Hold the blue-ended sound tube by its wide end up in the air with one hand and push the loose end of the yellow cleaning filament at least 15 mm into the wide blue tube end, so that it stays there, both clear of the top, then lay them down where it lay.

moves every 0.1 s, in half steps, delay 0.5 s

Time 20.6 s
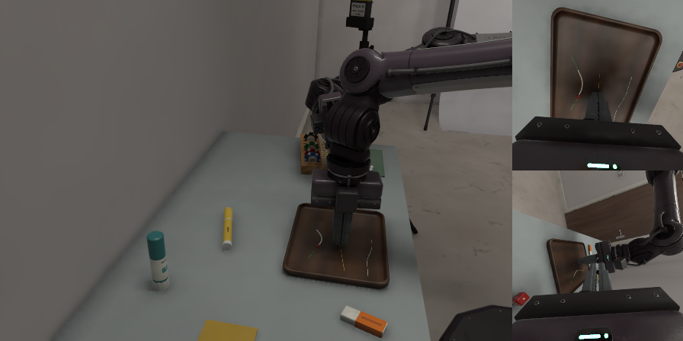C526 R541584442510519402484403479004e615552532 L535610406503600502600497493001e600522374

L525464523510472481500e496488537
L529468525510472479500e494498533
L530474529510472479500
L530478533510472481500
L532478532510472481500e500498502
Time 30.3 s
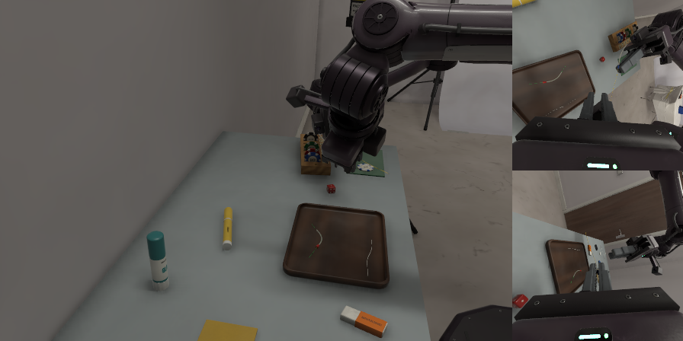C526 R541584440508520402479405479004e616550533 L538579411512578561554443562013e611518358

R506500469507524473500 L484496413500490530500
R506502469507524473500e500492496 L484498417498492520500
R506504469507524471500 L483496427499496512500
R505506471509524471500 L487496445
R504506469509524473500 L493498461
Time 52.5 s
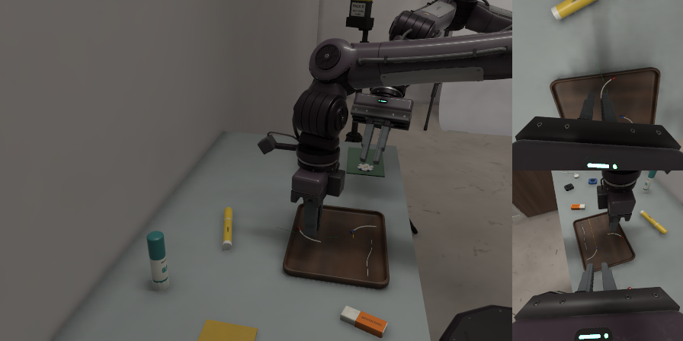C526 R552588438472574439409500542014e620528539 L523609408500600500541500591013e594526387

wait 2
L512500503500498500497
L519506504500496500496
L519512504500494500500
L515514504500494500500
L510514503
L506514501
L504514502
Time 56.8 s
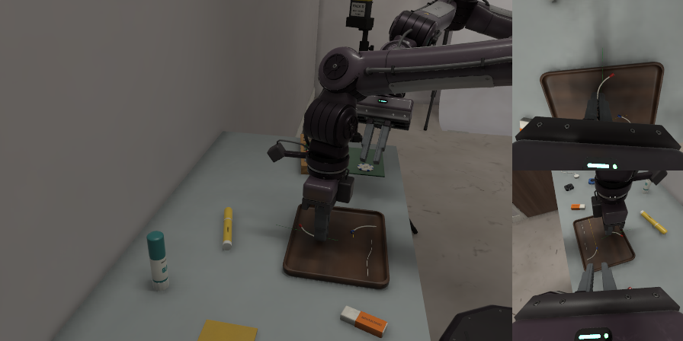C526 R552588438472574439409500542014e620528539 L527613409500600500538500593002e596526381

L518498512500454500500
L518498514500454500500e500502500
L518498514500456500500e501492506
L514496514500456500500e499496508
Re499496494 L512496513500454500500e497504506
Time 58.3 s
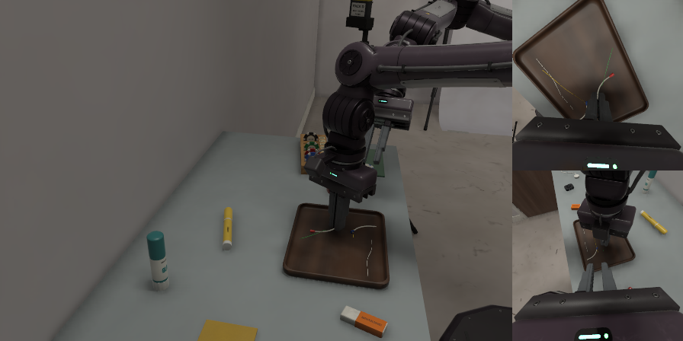C526 R552589438472575439409500542014e621527538 L535612418500600500423500564002e597526378

L495496507498454500500
L495498507500454500500
L493500505500454500500
L492500501500456500500e494500521
L494504501500464502500e496498517
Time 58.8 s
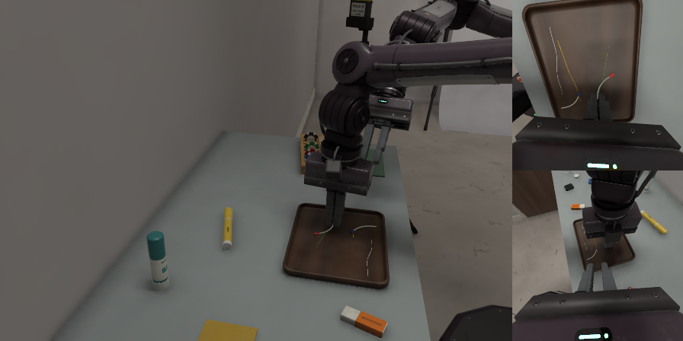C526 R552589438472574439409500542014e621527538 L534612420500600500404500529002e596526381

L496504500500474502500
L500506502500486500500
L502506502
L502504502
L502502500
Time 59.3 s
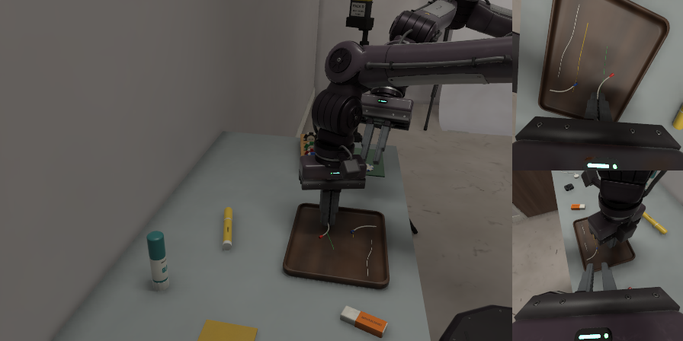C526 R552589438472574439409500542014e621527538 L531613421500600500401500487002e595526384

hold
hold
hold
L504498502500500500511
hold
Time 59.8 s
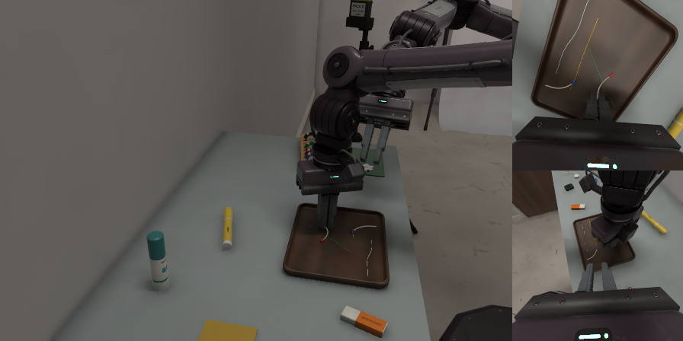C526 R552588438472574439409500542014e621527538 L531615421500600500402500481002e594528384

hold
L502498502
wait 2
L504494500
L504486500
L502474502
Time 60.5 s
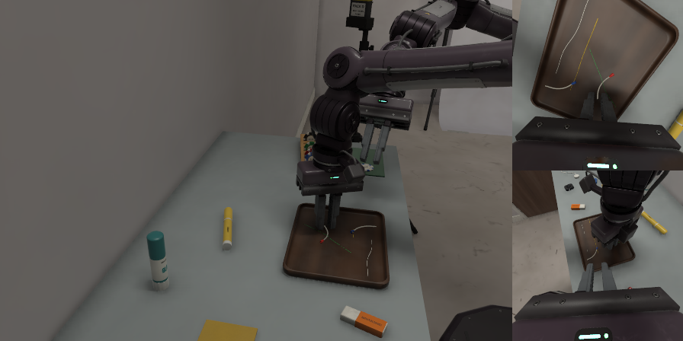C526 R552588438472574439409500542014e621527538 L531615421500600500402500481013e594528384

L502464502
L504454502500510504500
L504440500503530512500
L503434492506544517500
L500434482508548519500
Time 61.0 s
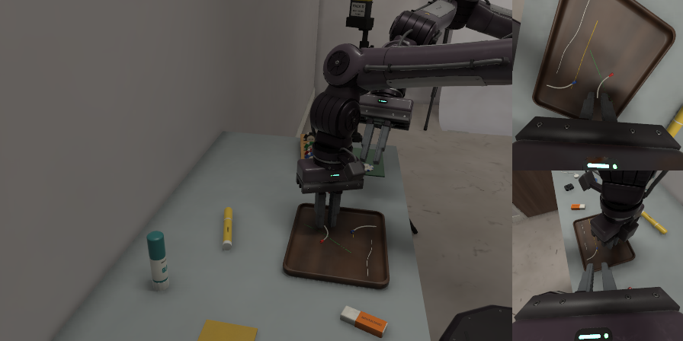C526 R552589438472574439409500542014e621527538 L531611421500600500402500481013e595527384

L498442470509550521500e535476441
L495450458509552521500e541484437
L494462446508552519500e539496437
L493474440508552519500e537508439
R493502493498502500500 L493484438509552521500e535522439
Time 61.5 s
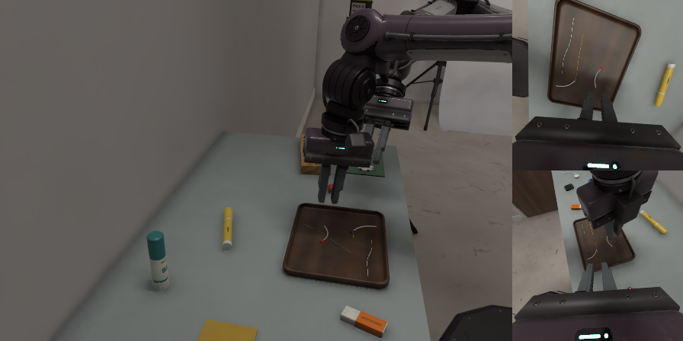C526 R553588438472574439409500542014e621527538 L531596419489599506401489510013e601519374

R479508474496506502500 L492488434509552521500e530532446
R464512456494510503500 L492488434509552521500e525528457
R453518443495514505500 L492490434509552521500e518528468
R446518436493516505500 L492490434509552521500e512524478
R444520434491516505500 L492490436507552521500e501516492
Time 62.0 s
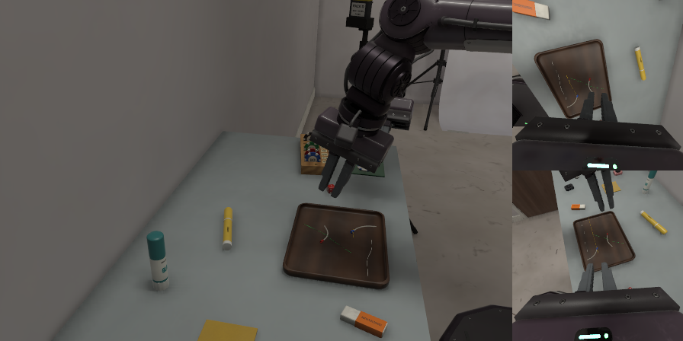C526 R552589437472574439409500542014e620528538 L528587404477594523422468554013e613519355

R444522436491516507500 L493488440506550519500e491508505
R448528438493516507500 L495490444506546517500
R459538446493514505500 L496492452506540515500
R475546461495508505500 L496490464504532514500
R487542479 L500492480503520510500
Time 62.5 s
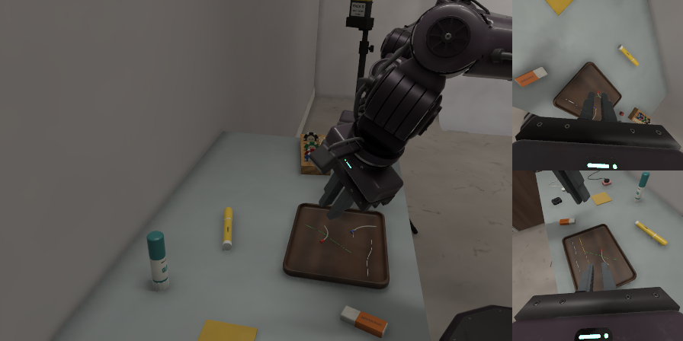C526 R538594421462569439415500553014e614534521 L525585385476587543465451580013e619526346

R497528492 L503494494500508504500
R502512498
hold
R504500502
hold
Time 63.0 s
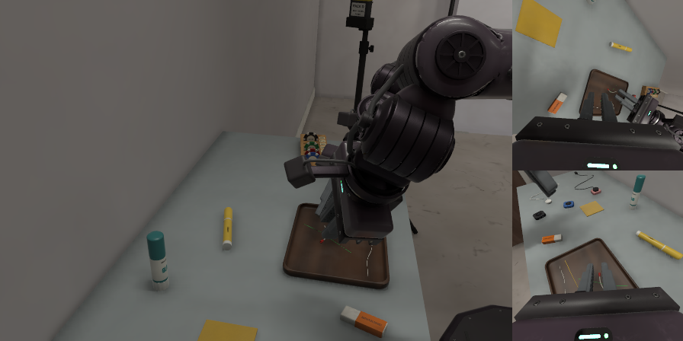C526 R528605408454565440421500561014e613545504 L523583373481581555500444583013e614524350

hold
hold
hold
hold
L504500503
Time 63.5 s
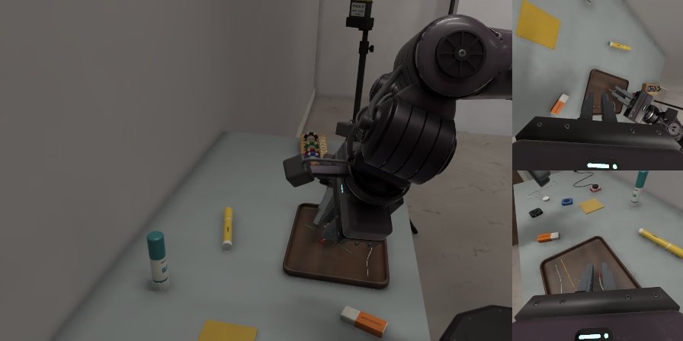C526 R528607407453564439421500561014e613546503 L523583372481581555501444583013e614524351

hold
L504498503
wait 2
R500510502500502500500
R498522502
R500524500
R502520502
R502512504
R502506504
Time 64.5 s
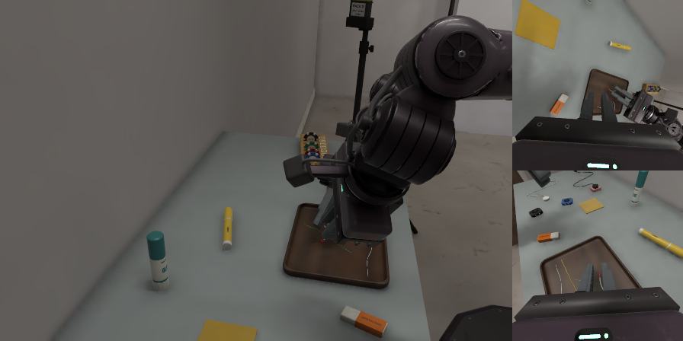C526 R527607407453564440421500561014e613547502 L524583373481581555501444583013e614524351

hold
hold
hold
hold
hold
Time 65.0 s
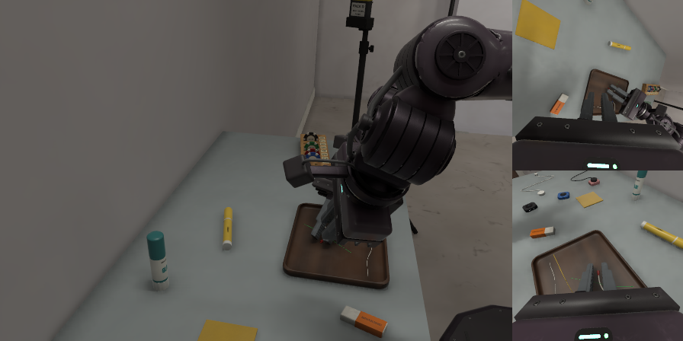C526 R527613407453565440421500562014e613550501 L524583373481581555501444583013e614524351

hold
hold
hold
hold
hold
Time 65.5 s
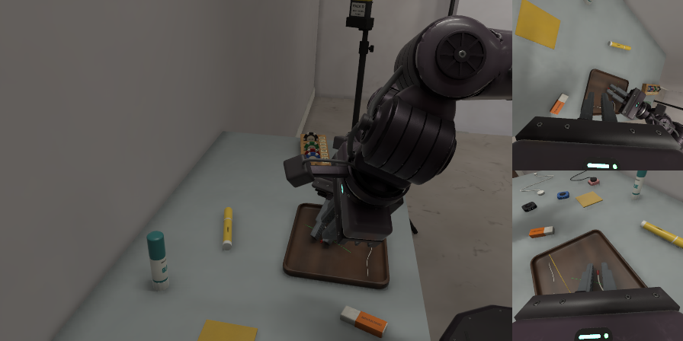C526 R527613407453564440421500562014e613550501 L524583373481581555501444583013e614524351

R502498502500502500497
hold
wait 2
R504498502500500500497
hold
R504498502500500500497
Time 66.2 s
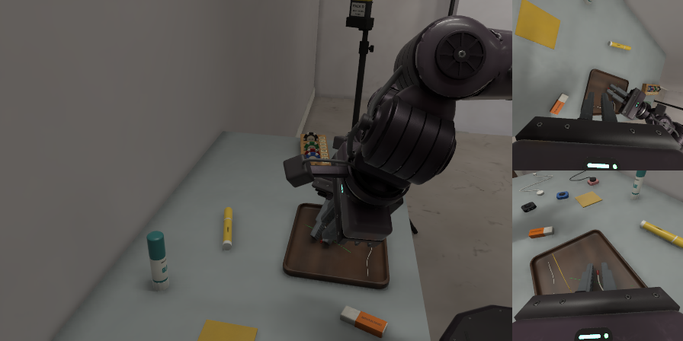C526 R527613407452565440422500562014e613550501 L524583373481581555501444583013e614524351

hold
hold
hold
hold
R502498504500500500507
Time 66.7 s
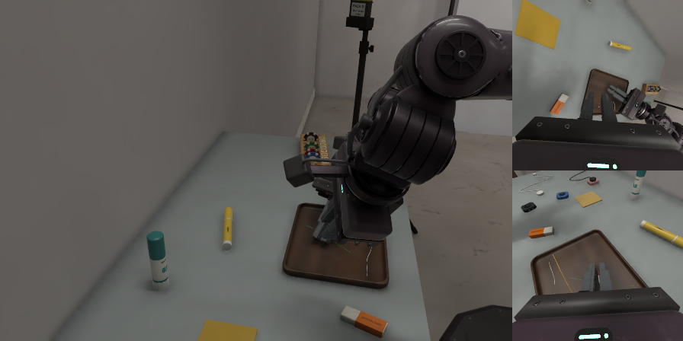C526 R527613407453565440422500562004e613550501 L524583373481581555501444583013e614524351

hold
hold
hold
hold
hold
R501490510
